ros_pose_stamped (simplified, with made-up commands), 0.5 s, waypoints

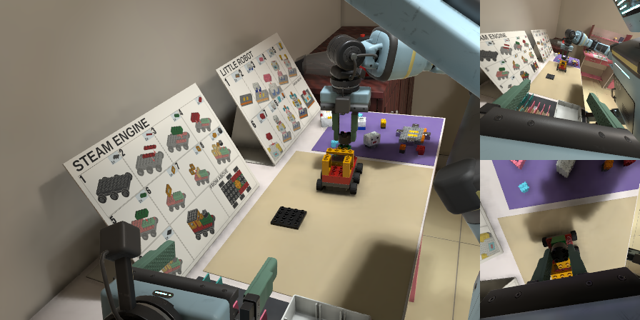R 500 -366 102, -1 0 -100, -99 -16 1, 30. L 416 306 266, 18 -96 -23, -98 -19 0, 110. Base. Camera 182 586 577, 49 -73 -47, -85 -51 -10
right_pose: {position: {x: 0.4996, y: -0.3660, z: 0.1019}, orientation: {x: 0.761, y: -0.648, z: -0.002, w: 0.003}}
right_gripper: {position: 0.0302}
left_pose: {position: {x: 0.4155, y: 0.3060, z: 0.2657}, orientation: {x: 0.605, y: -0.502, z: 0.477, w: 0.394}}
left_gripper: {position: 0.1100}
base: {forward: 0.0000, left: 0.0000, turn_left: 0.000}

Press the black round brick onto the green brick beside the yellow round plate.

right_pose: {position: {x: 0.5005, y: -0.3610, z: 0.0942}, orientation: {x: 0.764, y: -0.645, z: -0.001, w: 0.003}}
right_gripper: {position: 0.0014}
left_pose: {position: {x: 0.4156, y: 0.3060, z: 0.2658}, orientation: {x: 0.605, y: -0.502, z: 0.477, w: 0.394}}
base: {forward: -0.0001, left: 0.0000, turn_left: 0.000}
